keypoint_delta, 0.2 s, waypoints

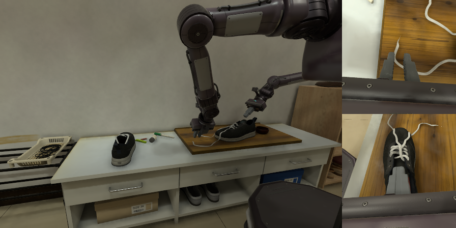R 471 252 976, -69 64 -33, -43 0 90, 0. L 147 326 817, -14 82 56, 97 0 25, 16. Base. Camera 808, 1 25 97, 100 -2 0

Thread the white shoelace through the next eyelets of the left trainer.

R500500500502500496498500504 L487526506515487515513487523 B500500500
